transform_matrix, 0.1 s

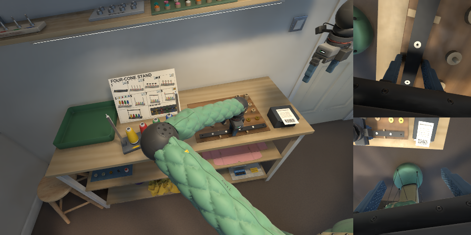R 579 -213 424, 0 0 -100, 0 -100 0, 110. L 721 5 28, 0 0 -100, 96 -27 0, 40. Base. Camera 271 464 855, 64 -19 -75, -39 -91 -11
right matrix: 1.000 0.000 -0.002 0.579 0.000 -1.000 0.002 -0.213 -0.002 -0.002 -1.000 0.424; gripper: 0.110
left matrix: 0.275 0.962 -0.002 0.721 0.962 -0.275 0.001 0.005 0.001 -0.002 -1.000 0.028; gripper: 0.040
base: 0.000 0.000 0.000

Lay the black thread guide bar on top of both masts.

left matrix: 0.275 0.962 0.004 0.721 0.962 -0.275 -0.004 0.005 -0.003 0.005 -1.000 0.028; gripper: 0.003
